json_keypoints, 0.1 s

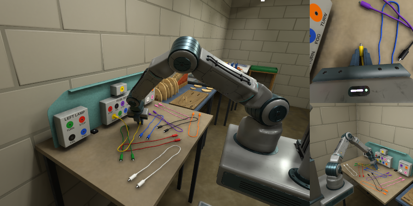R 639 -20 15, 15 -48 -86, -95 -31 0, 12. Base. Camera 173 723 492, 42 -83 -37, -88 -46 4
{"arm": {"points": [620.2, 37.3, 119.2, 653.8, -15.2, 15.4, 623.7, -25.0, 15.4]}, "base": [0.0, 0.0, 0.000]}

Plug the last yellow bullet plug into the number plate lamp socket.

{"arm": {"points": [619.9, 36.8, 117.3, 647.2, -17.5, 13.3, 628.2, -23.7, 13.4]}}
